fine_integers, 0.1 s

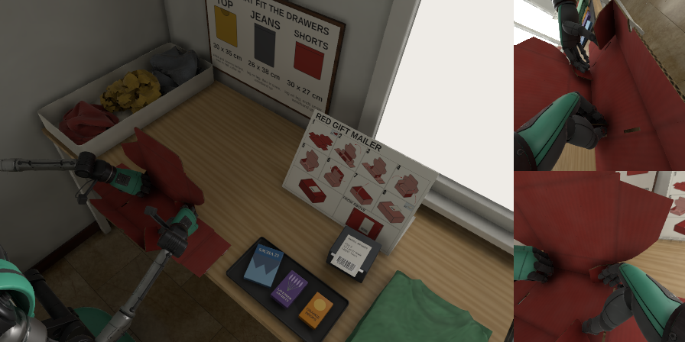R 516 -84 823, -4 65 -76, 100 6 -1, 84, tips 15 -4 124, 21 96 125, 4 93 126, -12 94 121, -27 92 108. L 526 96 799, 40 15 -90, -37 93 -1, 0, tips 15 -38 123, 21 -48 125, 4 -50 124, -12 -51 121, -27 -57 108. Base. Camera 171 -729 1854, 50 43 -76, 66 -75 1
51634,-8387,82275,-17554,-18499,-6338,8374,1493,-399,12421,2148,9636,12524,402,9316,12551,-1234,9425,12150,-2724,9181,10820,52581,9604,79936,-5145,26532,1030,0,1487,-3754,12309,2053,-4846,12463,352,-5043,12425,-1175,-5128,12059,-2706,-5668,10835,0,0,0

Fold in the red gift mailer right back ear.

51469,-10418,82410,-17566,-18497,-6343,8436,1542,-188,12472,2143,9623,12553,416,9400,12547,-1229,9447,12147,-2806,9554,10636,52496,9720,79181,-5198,26622,1109,0,2078,-7457,10209,1868,-2529,11159,474,-4420,12122,-1150,-4767,11912,-2716,-5671,10833,13,1,1
